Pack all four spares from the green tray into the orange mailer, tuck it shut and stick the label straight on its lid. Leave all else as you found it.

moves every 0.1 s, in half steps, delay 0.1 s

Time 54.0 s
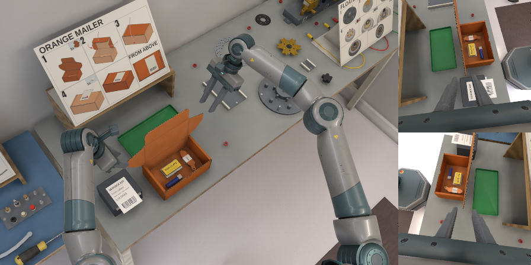C559 R532794449467591473437500577032e618745411 L463794392533591527563500423032e460755293

R475572476 L526574516
R487542483 L518542509
R495516490 L510516502
hold
R501498498500500500480 L501498498500498500480
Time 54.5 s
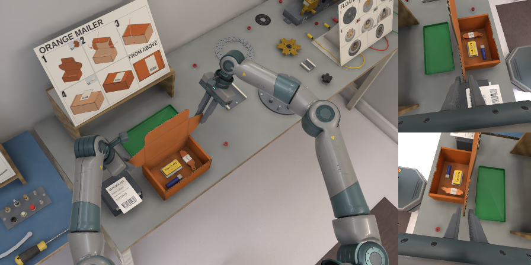C559 R527809445468591473436500577019e619752413 L468809395533591527563500423020e459763294

hold
hold
hold
R501498496502504501500 L503498497502498501500
R506498489502516501500 L507498492502484501500
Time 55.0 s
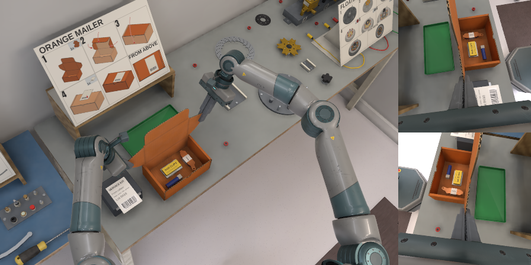C559 R528809445468591472436500577002e619752413 L468809395533591527564500423002e459763294

R510498484502532501500 L514498486502470501500
R513498477500542500500e562480506 L519498483500458500500
R511500474500546500500e559476502 L521498482500454500500
R510500474500546500500 L523498485500454500500
R510500474500546500500 L523500485502454501500
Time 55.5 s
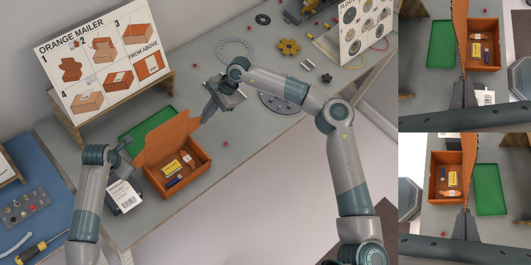C559 R529809442462591481455499589002e630748414 L470809393525591534579500439002e454762286

R508500473502546501500 L524500487502454501500
R506500472501546503500 L526500488502454501500
R504500472501546503500 L525500490502454501500
R504500472499546502500 L526500493502454501500
R502500471499546502500 L525500494503454499500
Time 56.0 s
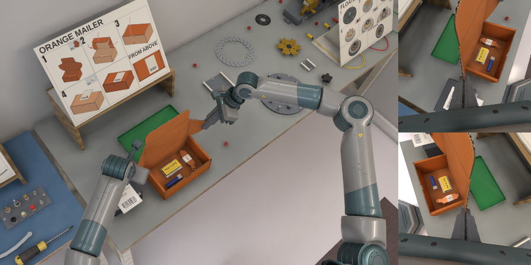C559 R531809437456590497489498599002e642742413 L475809390511590542596502471002e451759279

R500500472501544503500e499458485 L525500494504454499500
R498502471501544503500 L525500496504454501500e510476512
R498502471501544503500 L527500497504456501500
R496502471501544504500e481466487 L526500499504456499500
R495502473501544504500e479484494 L525502501506454500500
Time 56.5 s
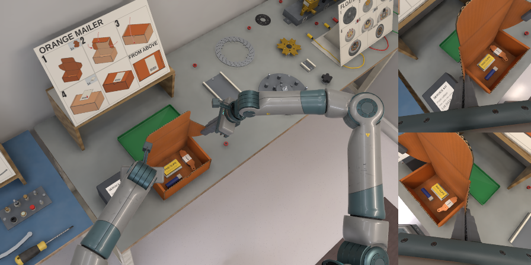C559 R531809432456588514524497597002e644732409 L480809389495589546600503506002e452754279

R493502474502544505500e474490497 L525502503506454500500
R491504473502544507500 L524502504506454500500
R490504475502544507500 L524502504508454501500
R488504474503544510500 L524504504510456502500
R488506474504544512500 L524506504512456502500
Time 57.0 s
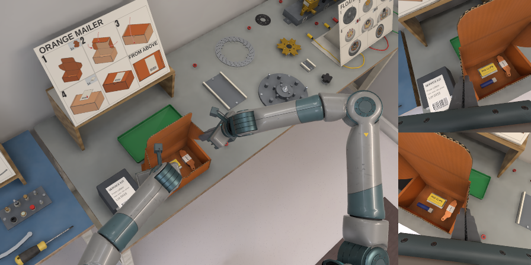C559 R529810426459586531556497583002e639727407 L486810390478586546592503540002e457750286

R490510475506542513500 L524508504515458505500
R496516477511536517500e461514503 L523512500520464509500
R499520478518528521500e475540516 L520518497527472514500
R507526481525516526500e487554523 L518524492530484522500
R510530484530508528500 L515528488533492525500
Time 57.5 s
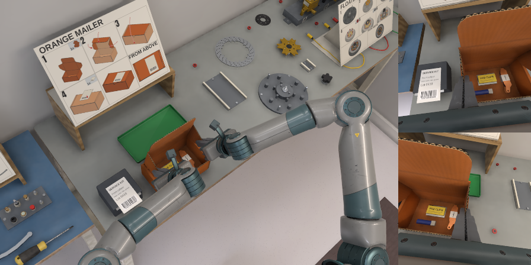C559 R527812422460577549578500563002e631728407 L490813391459578548576499565002e462751295

R511532487532502529500 L511530487534498529500
R509532488530500528500 L509528488532500529500e509538522
R506522489521500518500 L507520492521500518500
R505512493
L503500497502500501500
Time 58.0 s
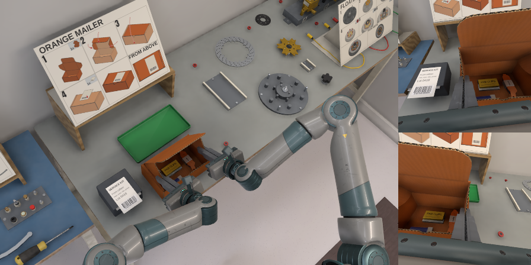C559 R529818419448554566579503561002e629742412 L493819389445554563574497567002e464758299

L501498496
hold
L501498498500500500514
hold
hold
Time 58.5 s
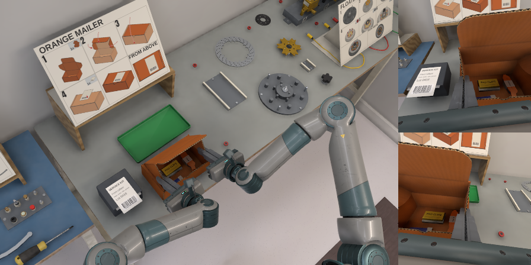C559 R529819419447552567580503561002e628743412 L493819389444553564574497567004e464759299

hold
L503496497
L514480480
L525458462498502499500
L517426449494504498500
L500402447490506498497e479424446
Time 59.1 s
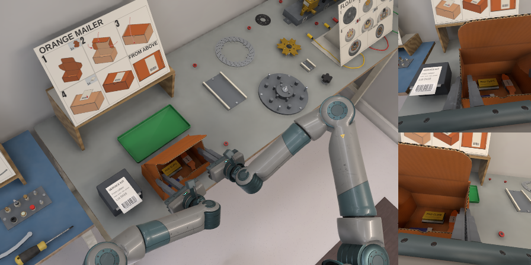C559 R529819419447552567579503561002e628743412 L495817386444553564574497567016e464757299

L493384461487506495500e487408442
L501376481484506492496e497406450
L514374503483504487500e515414471
L524376517482502485492e527422491
L531378526480500484500e538426506
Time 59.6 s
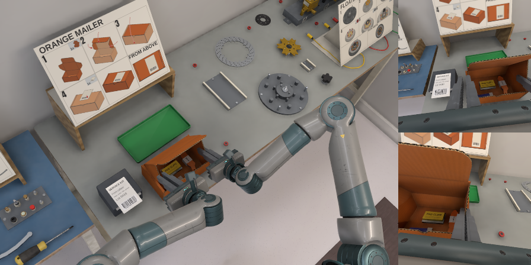C559 R529819419447552567579503561002e628743412 L495793380450561561577500564008e462739289

L536386535481500482500
L545416553477500481500
L551456570476500478500
L540506572481500482500
L522542561487500489500
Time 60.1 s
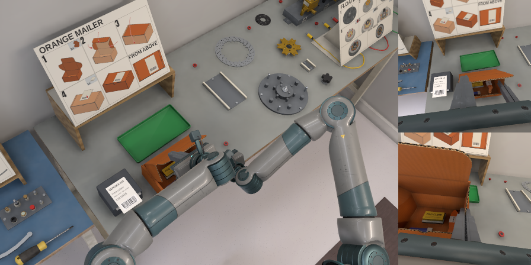C559 R529819419447553567579503561002e628743412 L504772389459577549577500564000e473726295

L508558531
L507560505
L516552480504500501500
L522552470506500502500
L524554468507500505500
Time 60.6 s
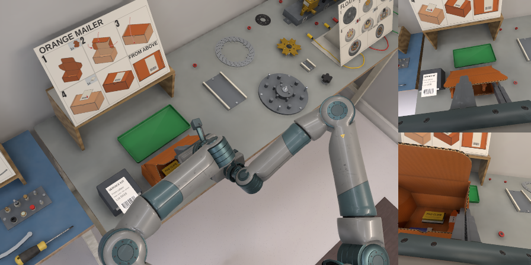C559 R529819419447552567579503561002e628743412 L508783396463582544577500564000e476732303

L522560474507500505500
L514566484506500507500
L505570493505500504500e492534510
L494572504503500503500
L487566512
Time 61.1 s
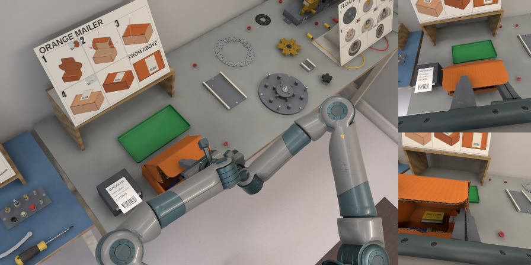C559 R529819419447552567579503561002e628743412 L511795392460577549577500564000e474738304

L488546510
L493524506500500500500
hold
hold
hold
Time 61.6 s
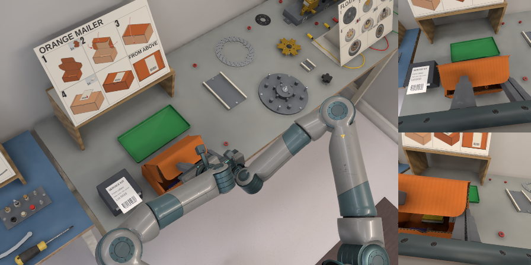C559 R529819419447552567579502561002e628743412 L510804394459577550577500564000e473743305

R500500500498502499512
hold
hold
hold
R502494494
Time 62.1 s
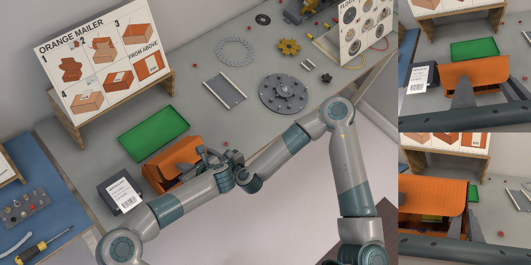C559 R529819419447553567579503561014e628743412 L510804394459577549577500564000e473743305

R516480480500498500500
R529466466498494499500
R534458470499482497500
R531458486499468496500e611502504
R524466504499460496500e636524507
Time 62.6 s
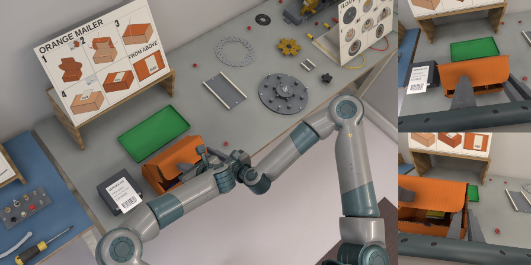C559 R533814415444553563576502565014e634741412 L510804394459577550577500564000e474743305

R518470515499456496500e640534502
R513472517499454496500e627534495
R511474517499454496500e610532489
R506472517498454493500e592520487
R501474520498456493497e565506485
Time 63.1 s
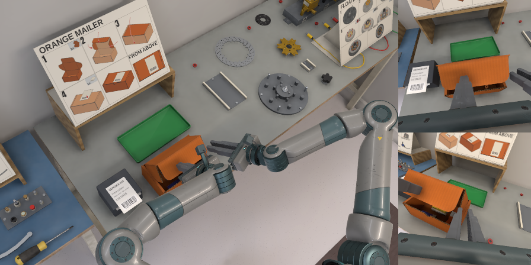C559 R537808418429557542550500586014e661746412 L510804394459577549577500564000e473743305

R494474523498456493500e539490487
R487478525499458491500e514478490
R480478527501460492500e491472495
R475480527502464490500e474478501
R473480528502464490497e465498508
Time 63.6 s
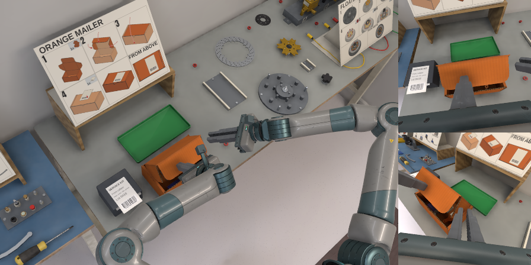C559 R535804424423562517521499598011e670744409 L510804394459577549577500564000e473743305

R468480529500464487500e457526518
R464480529500460487500
R461482531500458487500
R459484530500456487494
R452486525500456487500
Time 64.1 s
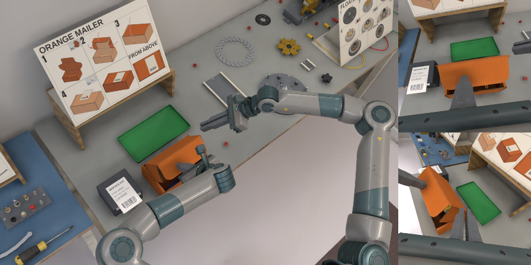C559 R528800432428569496492498600000e661747412 L510804394459577549577500564000e473743305

R440492512500460489500
R421508488499468491500
R409526464500478494500
R409540446
R431544439503496499500
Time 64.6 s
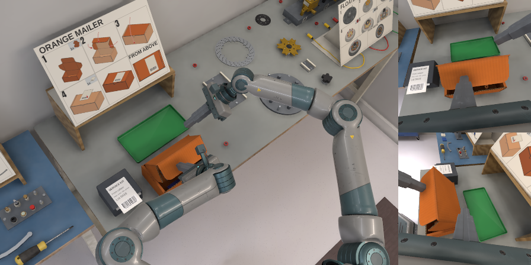C559 R512802432437574477467501594000e637752415 L510804394459577549577500564000e474743305

R471542440e481504499
R503534452 L501504496
R517522466 L502516494
R516516478 L505528491
R512512485 L506536489
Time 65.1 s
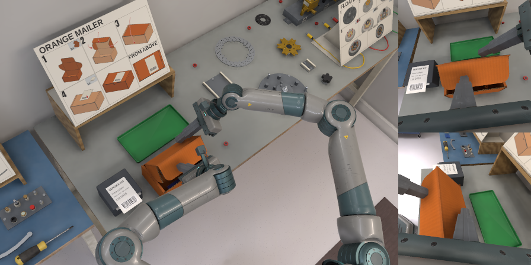C559 R508810421437574478466500594000e632753415 L510806393459577550577500564000e473743305

R509510486 L505538491
R509510488 L503534492
R508510490 L502530494
R506508489 L502528494
R505508491 L502526494
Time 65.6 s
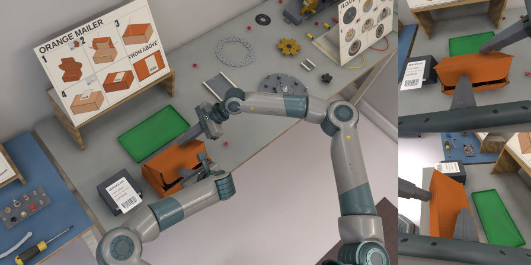C559 R509812419437574478466500594000e635754416 L511813392459577550577500564000e473747307

R505510491 L499522496
R505510491 L499518496
R505510491 L499516496
R505510491 L499518496
R505510491 L499518496
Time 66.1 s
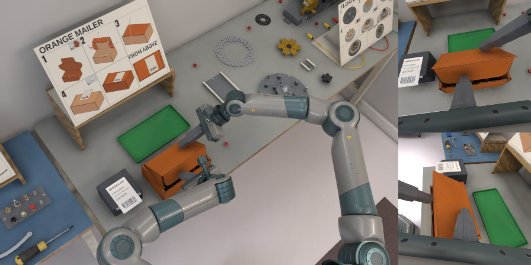C559 R510813418436574478466499594000e636754416 L512817391459577549577500564000e473750307

R505510491 L500518494
R505510493 L500516494e501508503
R505510493 L502516494
R505510493 L502512494
L502510494
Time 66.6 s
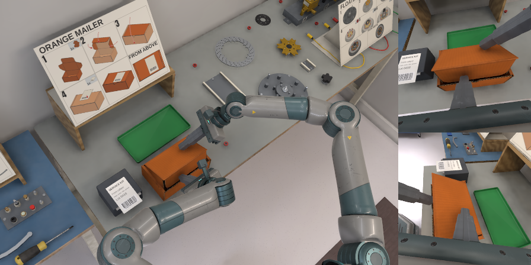C559 R511815418436574478466500594000e637755416 L513821390459577549577500564000e473752308

R502506494
hold
hold
R501502496
hold
L502494490499502502500
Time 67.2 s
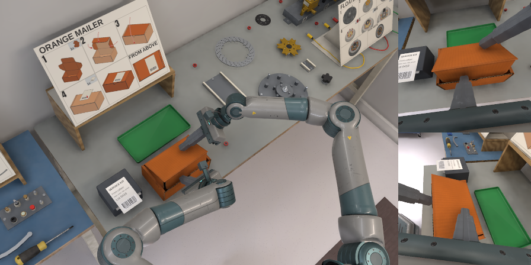C559 R511816417436574478466500594000e637755416 L513822390459577549577500564000e473753308

L510484467499504504500
R501504496 L508476448497510509510
R505514493 L495478443491518518500
R507524488 L475486451485524524507
R509528482 L463494461483528528500e483468470
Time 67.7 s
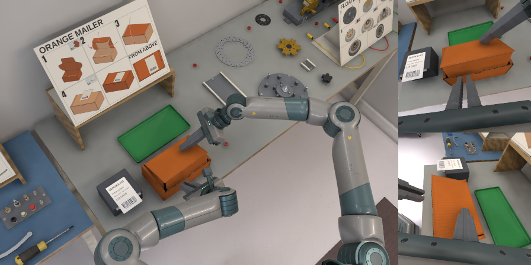C559 R512817417436574477466500594000e637756416 L514819382458575550581507558016e472750306

R509526480 L458496463481530529507
R506524483 L458494463483532530500
R503524491 L457494465483532530507
R503518492 L457494467483530530500
R502500494 L459496468481530529504
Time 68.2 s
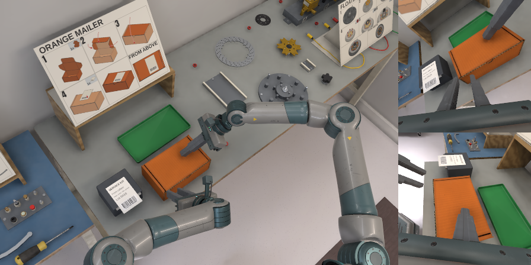C559 R513822415436574478466499594000e639758416 L505818375453572551588533535030e468743299

R502470494 L460496468481530527500e488472468
R506446502499498497500 L462496471483530528500
R514426520500492500500 L463496472483530528500
R529430543500482500500 L465494472483532530500
R546442568500474500500e499510502 L467496475483532530500
